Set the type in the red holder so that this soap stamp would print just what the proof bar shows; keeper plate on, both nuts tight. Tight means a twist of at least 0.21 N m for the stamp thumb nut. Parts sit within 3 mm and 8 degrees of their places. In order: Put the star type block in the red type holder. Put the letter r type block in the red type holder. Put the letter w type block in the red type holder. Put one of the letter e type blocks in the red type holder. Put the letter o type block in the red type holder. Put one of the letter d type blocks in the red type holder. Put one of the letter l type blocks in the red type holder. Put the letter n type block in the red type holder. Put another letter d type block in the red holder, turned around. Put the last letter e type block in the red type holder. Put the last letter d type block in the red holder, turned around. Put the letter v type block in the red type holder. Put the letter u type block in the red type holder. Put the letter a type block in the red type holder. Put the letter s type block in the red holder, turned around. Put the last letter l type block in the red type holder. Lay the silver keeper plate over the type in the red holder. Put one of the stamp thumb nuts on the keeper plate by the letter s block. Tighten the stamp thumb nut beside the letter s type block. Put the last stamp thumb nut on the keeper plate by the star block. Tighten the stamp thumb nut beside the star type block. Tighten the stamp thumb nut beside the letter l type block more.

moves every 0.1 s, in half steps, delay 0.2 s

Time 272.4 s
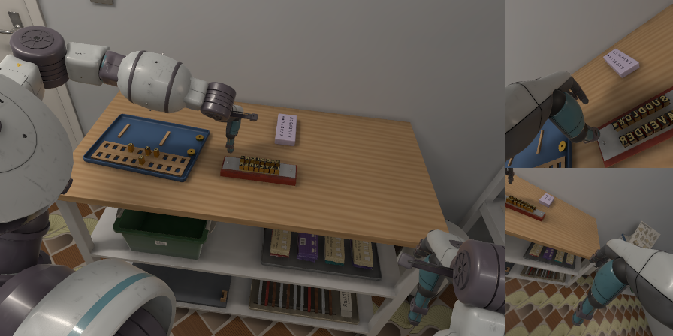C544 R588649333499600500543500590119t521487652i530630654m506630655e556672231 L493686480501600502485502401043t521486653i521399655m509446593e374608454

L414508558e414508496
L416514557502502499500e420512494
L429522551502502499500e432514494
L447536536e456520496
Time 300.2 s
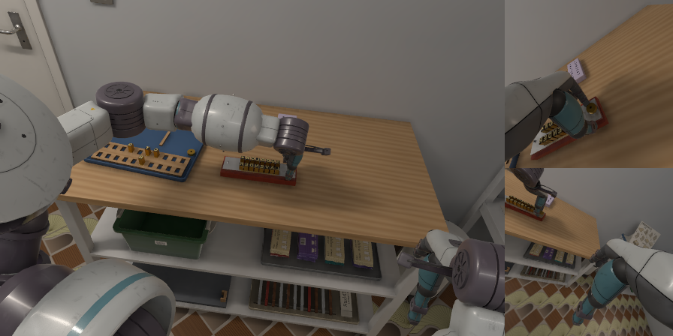C544 R588649333499600500543500590119t521487652i530630654m506630655e556672231 L542696455500600500489500401023t521470653i522408656m509445593e423635441

L531504487i501510498
L549504489i502511498
L545504525i502513498
L522504562i502513498e514498491
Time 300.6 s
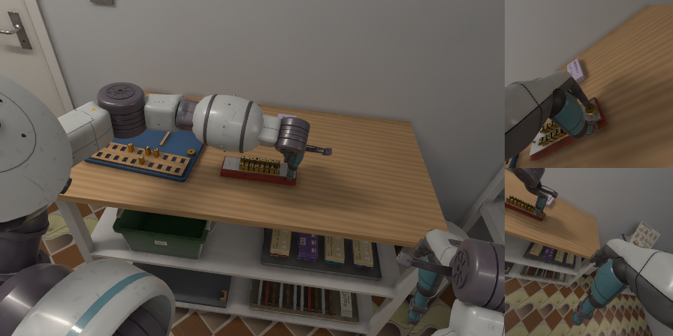C544 R587649333499600500543500590119t521487652i530630654m506630655e556672231 L543696455500600500490500401023t521470653i522408655m509445593e425635440

L486500556i500501500e482494510
L460498525i499495502
L448500516t499490499i499494502
L453500510t498488499i499496501
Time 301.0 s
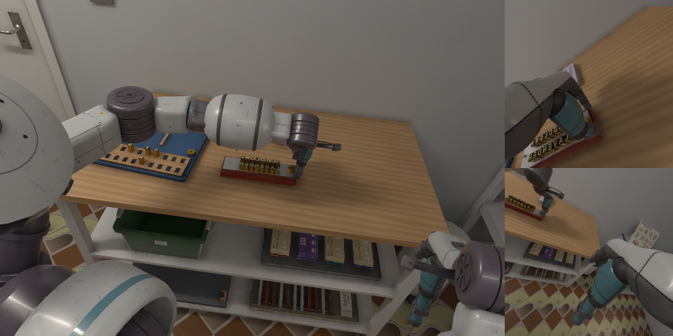C544 R588649333499600500543500590119t521487652i530630654m506630655e556672231 L549696461499600499488499401026t522479654i524421653m509445593e429635437

L467500471t498485498
L482500438t498484498e489496506
L509500448t499490498i500499500
L524504479t500501500i501507499
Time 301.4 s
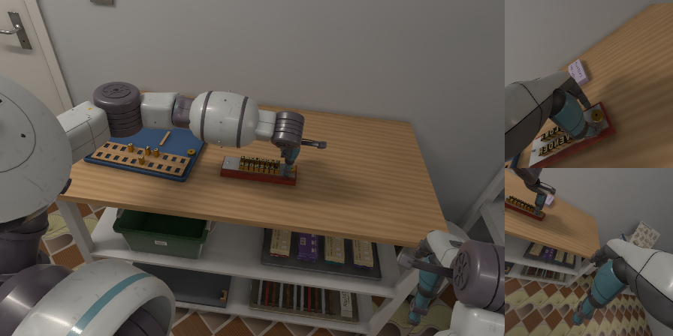C544 R588649333499600500543500590119t521487652i530630654m506630655e556672231 L539696461500600499489500401023t522474654i523415655m509445593e420636442

L522504501t500505501i500505499
Li501507499
L508504497i501508499
Li501508499
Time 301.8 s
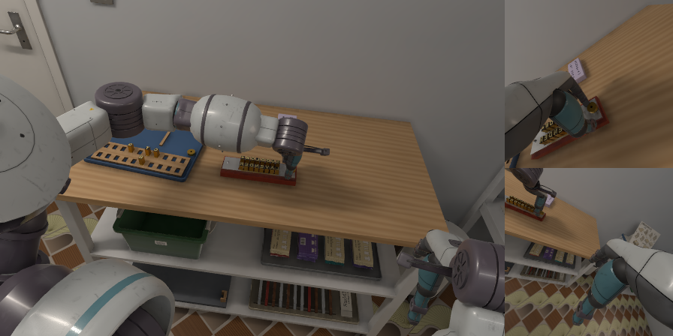C544 R587649333499600500543500590119t521487652i530630654m506630655e556672231 L541696455500600500490500401019t521467653i522409655m509445593e423635441

Li501509499
Li501510499
Li502511498
L508504493i502511498
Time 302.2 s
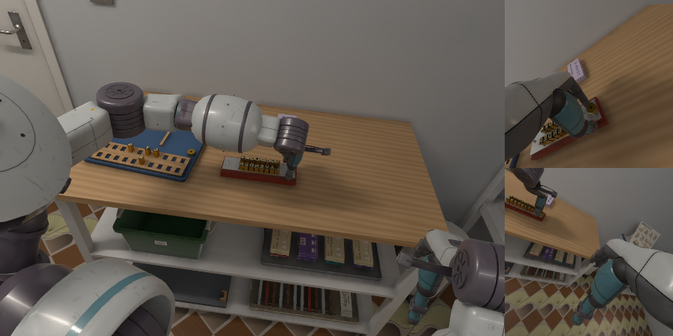C544 R588649333499600500543500590119t521487652i530630654m506630655e556672231 L542696455500600500490500401022t521470653i522410655m509445593e423635441

L527504486i502512498
L549504483i502512498
L551506514i502514498
L532506554e521498488
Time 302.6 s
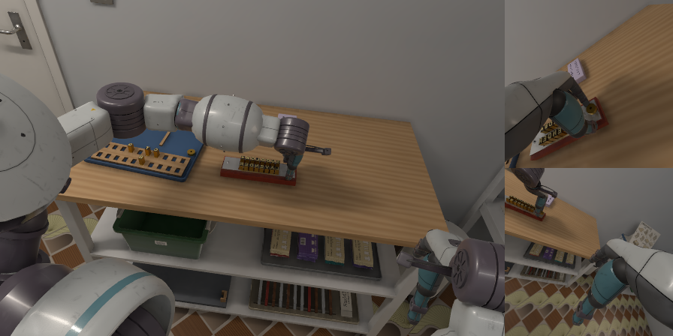C544 R587649333499600500543500590119t521487652i530630654m506630655e556672231 L542696456500600500490500400022t521470653i522410655m509445593e425635440

L493502560i500504499e488494508
L463498528i499494501e459496523
L448498510i499492502e449500529
L446500510t491500499i499493501e451500528
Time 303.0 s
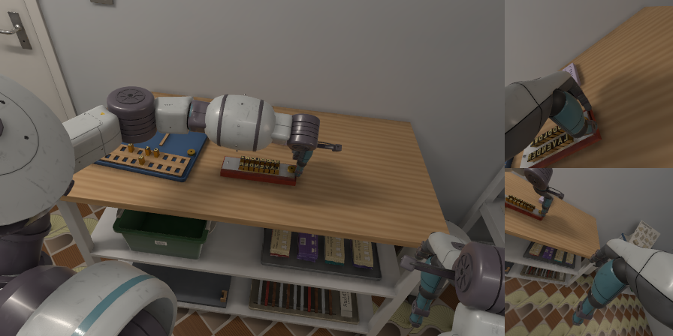C544 R588649333499600500543500590119t521487652i530630654m506630655e556672231 L549697462499600499489499401016t523470654i524423653m509445593e430635437

L455500480t486501500e459500521
L464500441t482502500e477500512
L487500445t473503500
L515504476
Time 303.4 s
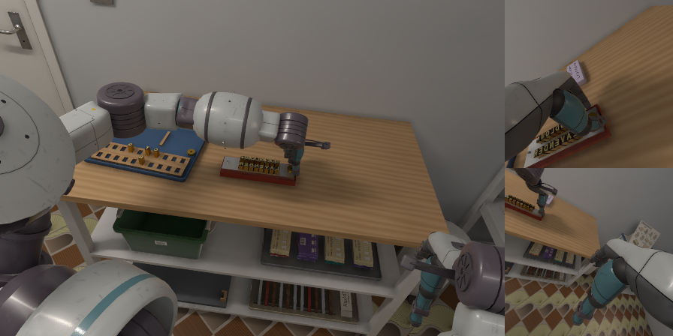C544 R589649333499600500543500590119t521487652i530630654m506630655e556672231 L542696461502600500490500401017t543468652i523415655m509445593e422635442

L525504500t497499500
L519504500t503499501i501504500
Li501506500
hold
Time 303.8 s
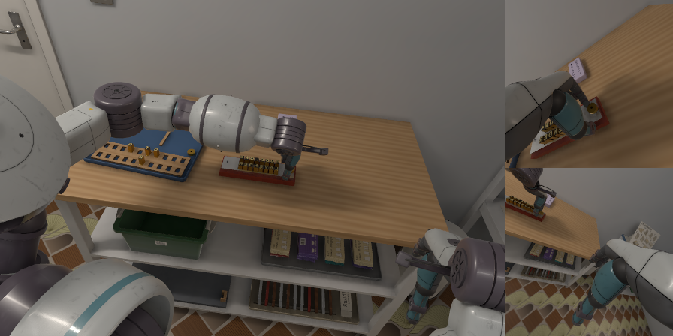C544 R587649334500600500543500590119t521487652i530630654m506630655e556672231 L541696455500600500490500401023t517471652i522410655m509445593e422635441

L505506496i501509499
L523506488i502510499
L543508483i502511499
L544508516i502512499e537500478
